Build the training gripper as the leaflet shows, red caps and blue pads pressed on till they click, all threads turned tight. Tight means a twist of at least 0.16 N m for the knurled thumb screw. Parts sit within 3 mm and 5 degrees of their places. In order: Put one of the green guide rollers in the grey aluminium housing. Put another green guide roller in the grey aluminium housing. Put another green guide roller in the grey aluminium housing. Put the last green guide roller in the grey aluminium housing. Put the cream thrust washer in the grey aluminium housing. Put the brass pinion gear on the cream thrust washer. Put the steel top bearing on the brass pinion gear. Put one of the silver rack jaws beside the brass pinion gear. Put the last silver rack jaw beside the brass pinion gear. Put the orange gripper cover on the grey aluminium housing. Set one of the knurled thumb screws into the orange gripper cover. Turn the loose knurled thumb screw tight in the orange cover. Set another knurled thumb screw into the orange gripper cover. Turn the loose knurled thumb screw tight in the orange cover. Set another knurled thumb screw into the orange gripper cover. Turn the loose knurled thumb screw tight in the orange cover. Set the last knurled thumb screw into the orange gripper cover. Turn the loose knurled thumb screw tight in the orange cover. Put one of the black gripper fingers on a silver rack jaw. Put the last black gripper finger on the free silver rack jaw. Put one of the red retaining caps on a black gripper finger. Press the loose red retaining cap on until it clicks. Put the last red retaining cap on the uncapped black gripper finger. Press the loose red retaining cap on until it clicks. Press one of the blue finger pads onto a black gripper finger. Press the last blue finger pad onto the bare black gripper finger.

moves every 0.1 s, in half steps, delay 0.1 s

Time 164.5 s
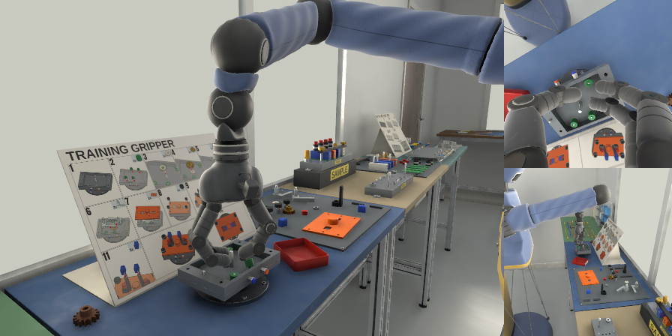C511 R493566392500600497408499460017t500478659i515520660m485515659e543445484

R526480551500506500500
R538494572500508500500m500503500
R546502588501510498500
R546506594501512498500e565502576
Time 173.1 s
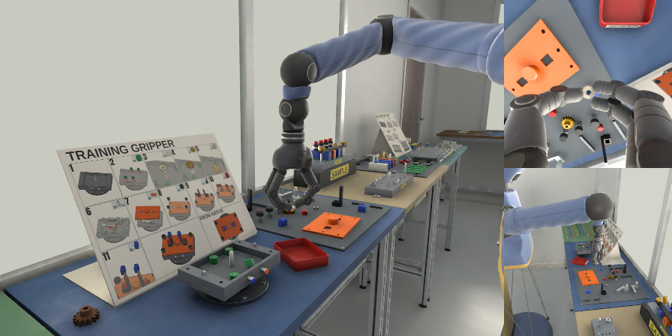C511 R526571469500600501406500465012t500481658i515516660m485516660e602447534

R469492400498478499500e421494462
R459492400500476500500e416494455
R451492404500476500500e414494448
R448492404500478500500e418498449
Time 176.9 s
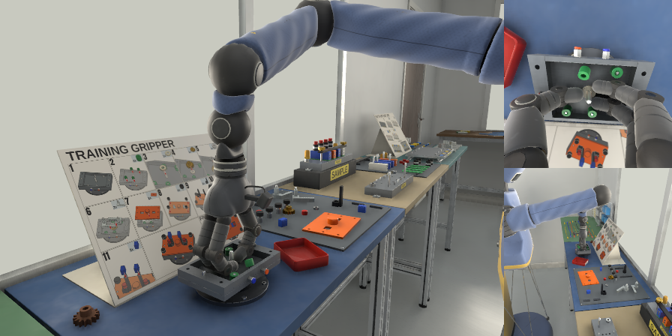C511 R491577403500600502440502420012t500481658i515516660m485516660e543448486

Rt500497500i500503500m500503500
Rt500497500i500504500m500504500
Rm500504500
hold
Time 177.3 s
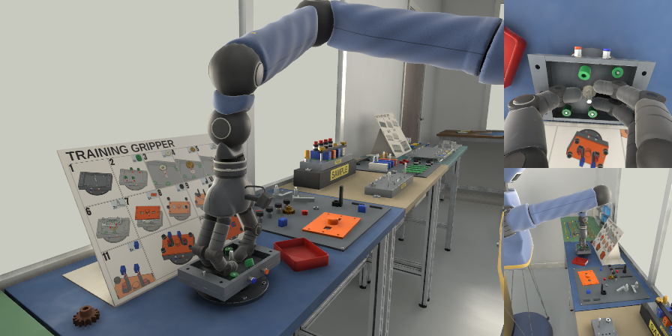C511 R491577403500600502440502420018t500478658i515519660m485519660e543448486

hold
R501494496
R501484496
R501472496497500500500
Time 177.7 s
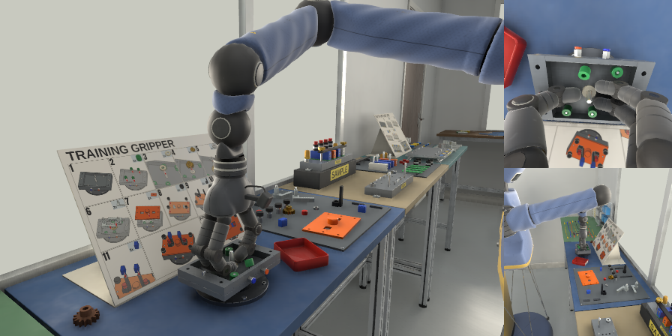C511 R491576403500600502440502420020t500478658i515520660m485521660e543448486

R504462495e514478511
R509464485497500500500e509478502
R520476467
R523492460
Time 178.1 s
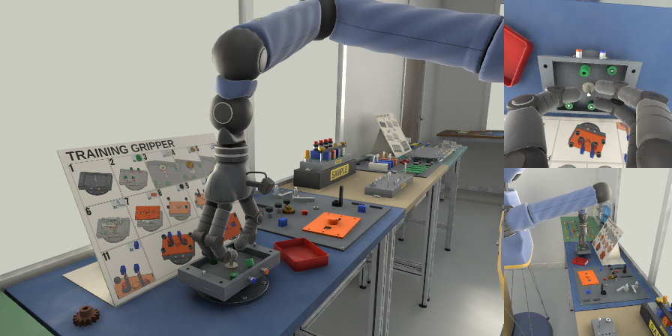C511 R493569401500600500440500420020t500478658i515520660m485521660e545443486

R520502465
R517508475
R510508487
R505508494
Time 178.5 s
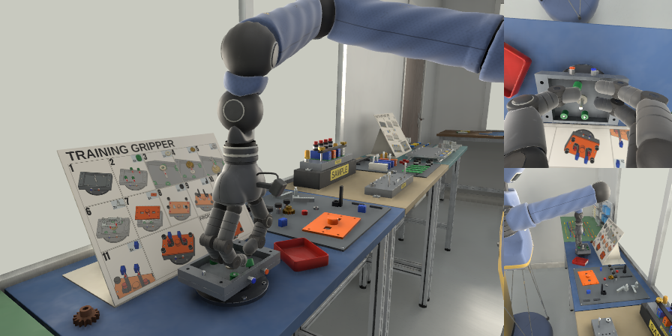C511 R497570395500600500440500420020t500478658i515520660m485521660e543445484

R505506494
R508504493
R506502492
R505502494
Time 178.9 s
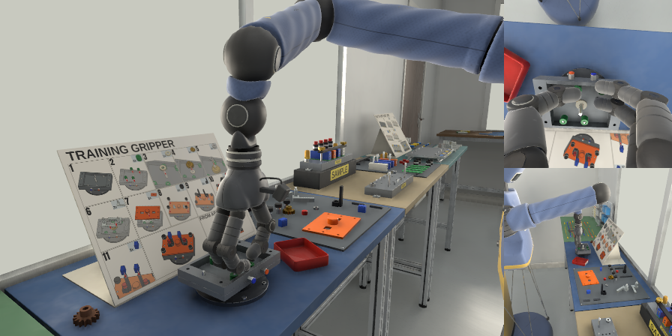C511 R498572394500600500440500420020t500478658i515520660m485521660e542446484

R504504495
R502504497
hold
hold
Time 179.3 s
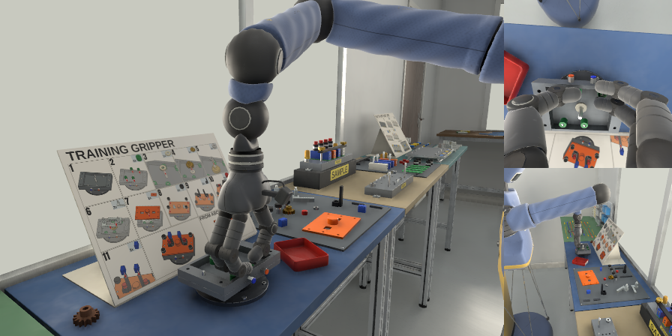C511 R498573394500600500440500420020t500478658i515520660m485521660e542447484

hold
R500488497
R501478498i500502500m500501500
R502464501500498500500e512476504
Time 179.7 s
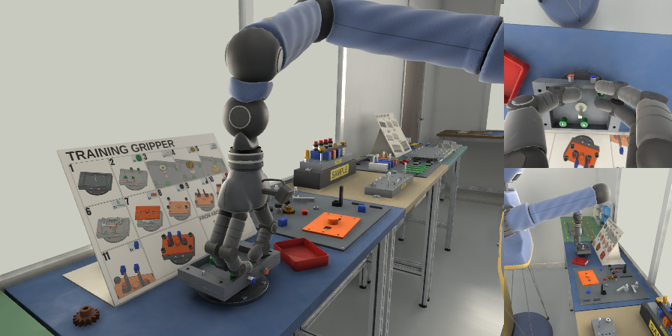C511 R498571394500600500440500420021t500478658i515520660m485521660e542445484

R502458507500496500500e517470508
R509470525500488500500e526474522
R515488547500478500500t500499500e533488538
R519498573500468500500e546494555
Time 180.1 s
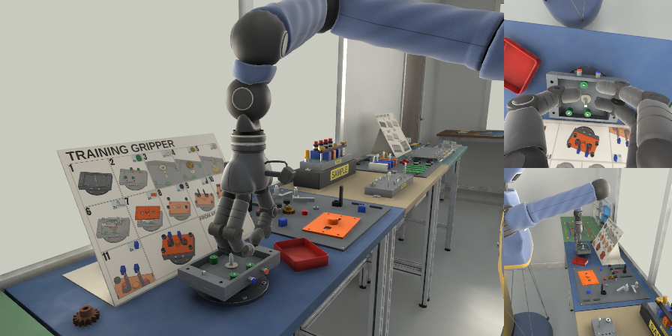C511 R500565399500600500448500415022t500477658i515522661m485522660e548440488

R524502590500460500500e557494567
R528504598500456500500e565494570
R529506600503454500500e566494569
R527504602503454500500e568494565
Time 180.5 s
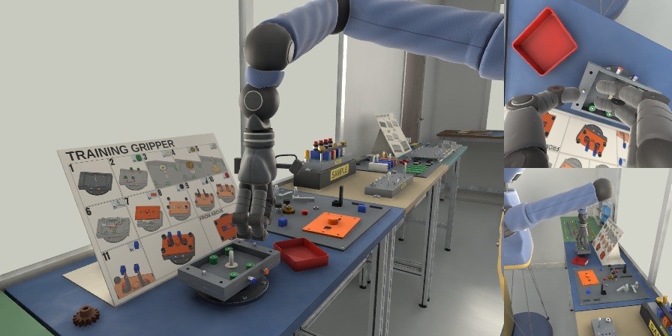C511 R506566420499600500477500403023t500477658i515522661m485522660e561438503

R527504599501454498500e571494562
R528506598500454500500e573496559
R527506599502456501500e576496556
R527504599503456500500e574498552
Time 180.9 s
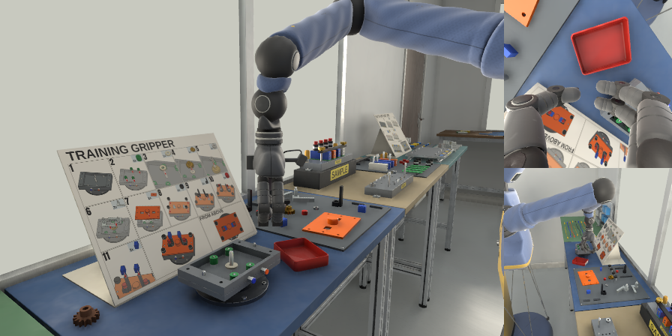C511 R511568443499600499512500401023t500477658i515522661m485522660e578436516

R527504599503454500500e573500549
R527504599503454500500e573500546
R528504598503456500500e572500541
R528504598501456498500e572502538
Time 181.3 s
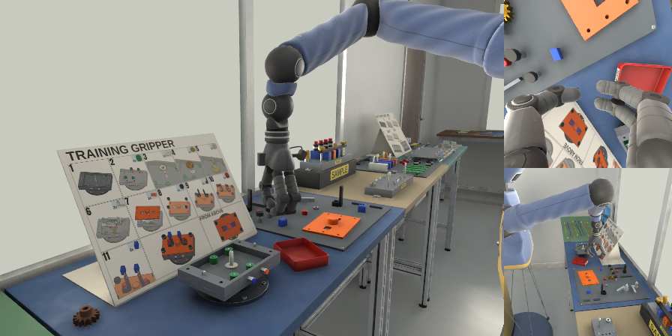C511 R518569465500600500544500410023t500477658i515522661m485522660e594436526

R527504599500454500500e573498533
R529504600502454501500
R529504600503456500500
R527504599503456500500
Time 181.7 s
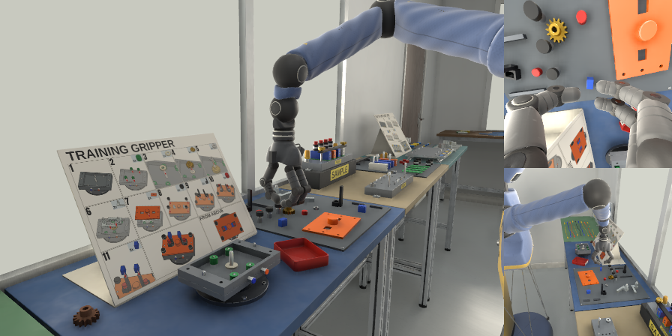C511 R524571487500600499572500430023t500477658i515522661m485522660e610436533

R525504595503456500500e566536536
R524504584502460501500
R522506573502466501500
R513512548503478500500
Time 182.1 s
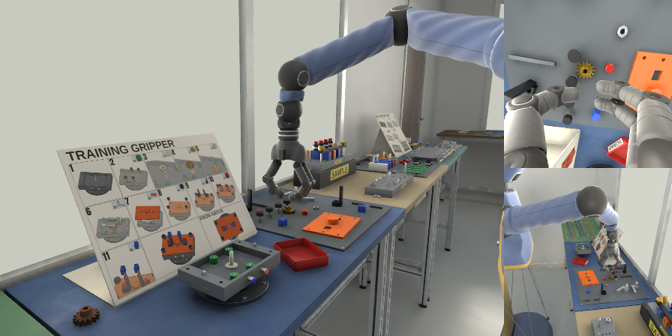C511 R529573507499600499589500455023t500477658i515522661m485522660e623441539

R507520523503488500500
R503522510503494500500
R502516501
R501508498
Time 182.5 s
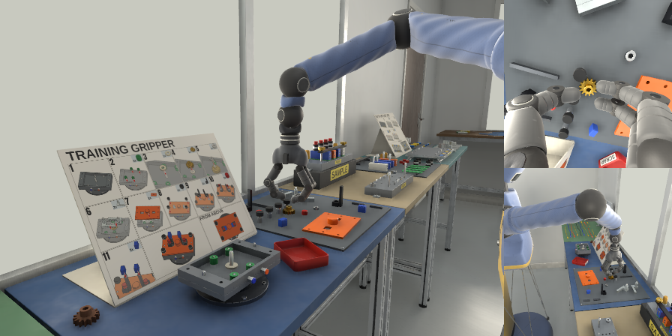C511 R530577510500600500592500461023t500477658i515522661m485522660e623443540

R500502497
hold
R501498496
hold
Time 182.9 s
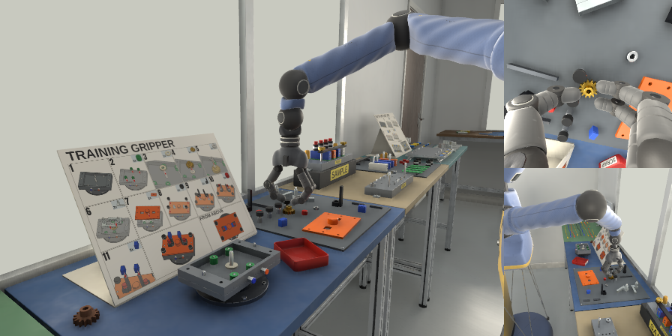C511 R530578510500600500592500460023t500477658i515522661m485522660e623444540

hold
hold
R501502498500502500500
R504508498500504500500e505526509
R504514498500504500500e507538513
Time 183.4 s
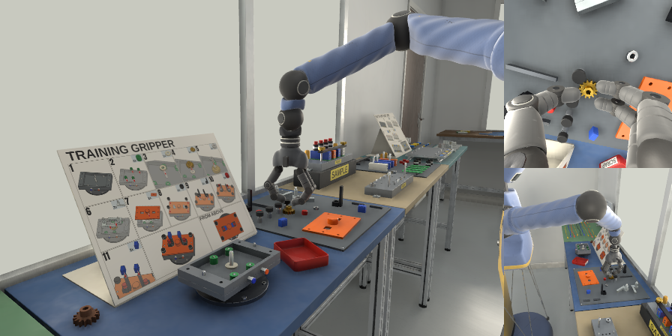C511 R530579510500600500591500459023t500477658i515522661m485522660e623445541

R502516497500504500500e506538512
R501512496
R502508497
R500502497
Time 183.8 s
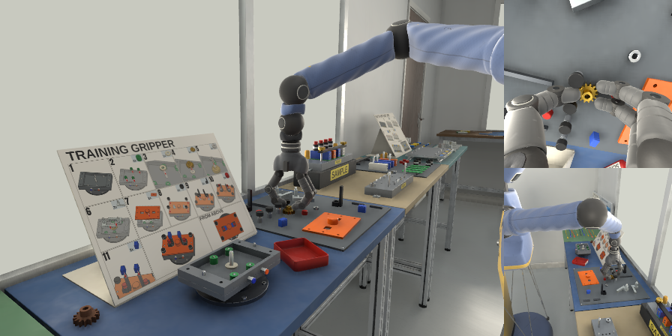C511 R530582510500600500591500458023t500477658i515522661m485522660e624450542

hold
hold
Rt500504500i500495499m500495499
Rt500505500
Ri500495500m500495500
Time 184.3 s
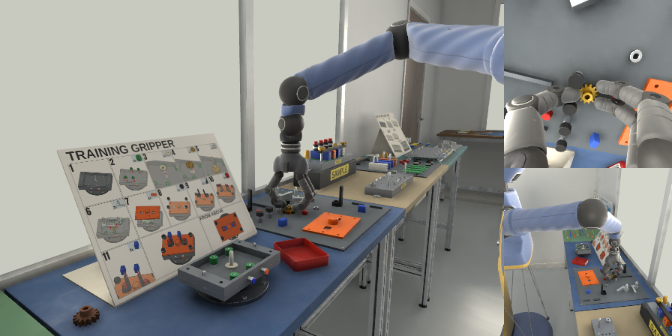C511 R530583510500600500591500458020t500478658i515520660m485520660e624450542

Rt500503500i500495500m500495500
Rt500503500i500495500m500495500
Rt500499500i500495500m500495500
Rt500498500i500495500m500501500
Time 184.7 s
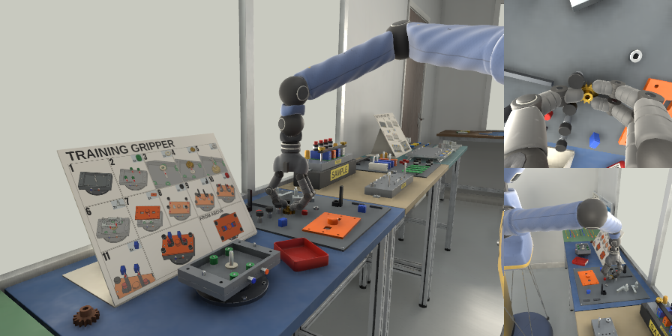C511 R530583510500600500591500458011t500482659i515514660m485515660e624450542

Ri500495500
Ri500495500
Rt500502499i500500499m500498499
Rt500504499i500499499m500495499
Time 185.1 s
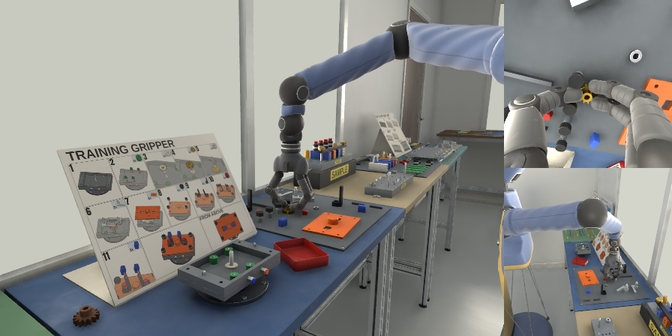C511 R530583510500600500591500458010t500480659i515509660m485516660e624450542

Rt500507498i500498498m500493498
Rt500506498m500494498
Ri500497499m500494498
Rt500505497m500493497
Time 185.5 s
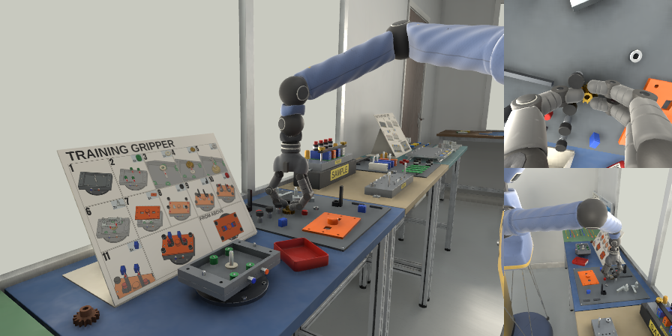C511 R530583510500600500591500458006t500483658i515507658m485515661e624450542

hold
Rt500506498i500499500
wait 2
R502492497
R502482497
R500472497
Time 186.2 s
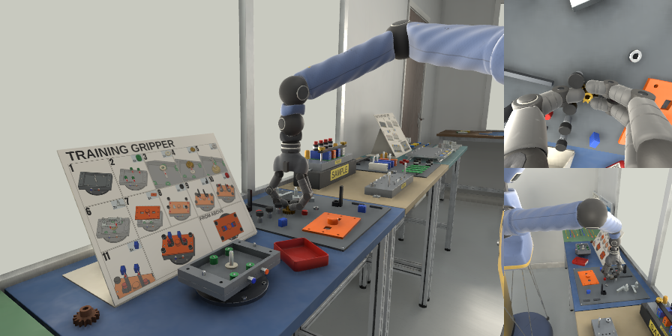C511 R531582510500600500591500458004t500484659i515505658m485515661e624450542

R499464494
R499450492
R498440486
R496450466
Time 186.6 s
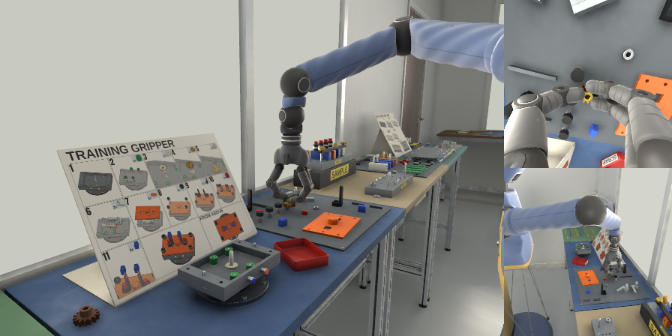C511 R530573509500600500591500458004t500484659i515505658m485515661e626445541

R492468441e474482488
R488482417e461482485
R486488401500502500500e446490481
R484492394e439498481
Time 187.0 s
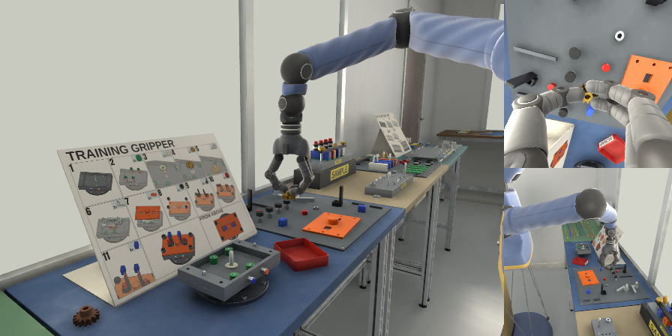C511 R528567496500600500590501457004t500484659i515505658m485515661e618441538

R482492393e436496478
R477492396498502499500e430496473
R471490394e425498470
R466492397e424498467
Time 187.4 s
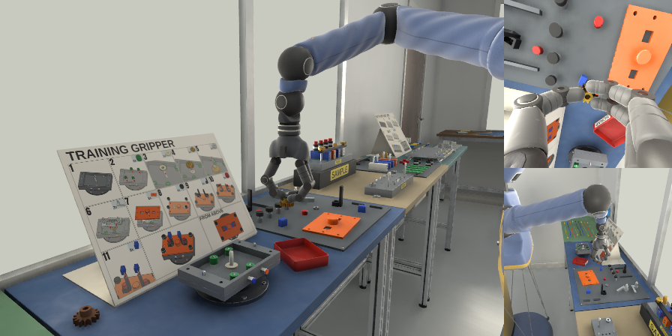C511 R524566474500600501590500456004t500484659i515505658m485515661e602439531

R463492398e422496460
R459492400499502502500e420498456
R456492400e420500453
R456492403e421500449
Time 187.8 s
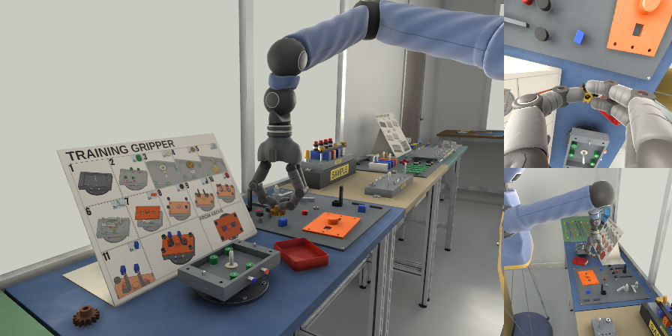C511 R515565452500600501589501455004t500484659i515505658m485515661e584437521

R455492402500502500500e422502444
R452492402e421502439
R453492403e427504441
R455490402e429504438
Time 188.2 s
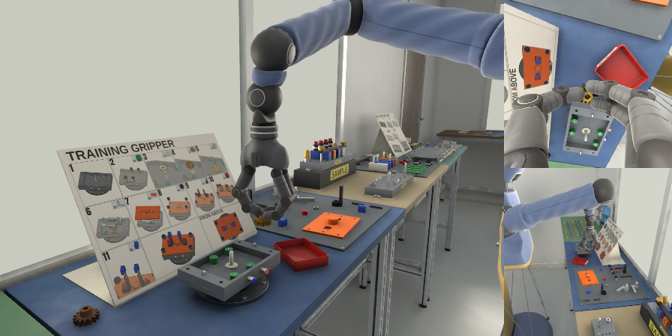C511 R505564431500600501589500454004t500484659i515505658m485515661e566436507

R456492403499502502500e433506436
R459492410e441506439
R466494420e448506442
R474496439
